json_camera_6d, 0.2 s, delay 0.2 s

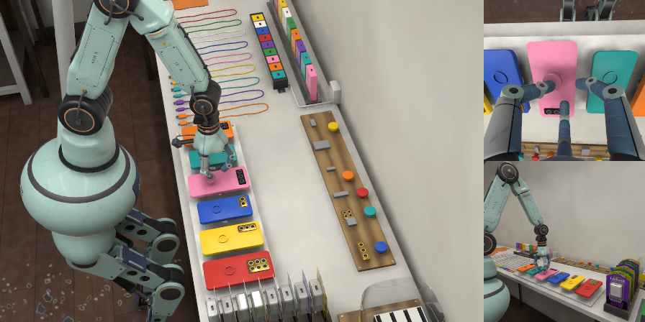R -80 22 1912, 5 72 69, 35 -66 67, 39, tips 0 -25 143, 25 14 146, -25 15 147. Base. Camera 1458, -6 -70 -72
{"arm": {"position": [-0.080, 0.022, 1.912], "rotation": [-0.937, -0.206, 0.283, 0.346, -0.659, 0.668], "gripper": 0.039, "thumb": [0.000, -0.025, 0.143], "index": [0.025, 0.014, 0.146], "middle": [-0.025, 0.015, 0.147]}, "base": [0.000, 0.000, 0.000]}

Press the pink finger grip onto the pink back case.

{"arm": {"position": [-0.077, 0.023, 1.920], "rotation": [-0.939, -0.206, 0.275, 0.339, -0.689, 0.641], "gripper": 0.051, "thumb": [0.000, -0.039, 0.151], "index": [0.027, 0.015, 0.146], "middle": [-0.027, 0.016, 0.147]}, "base": [0.000, 0.000, 0.000]}
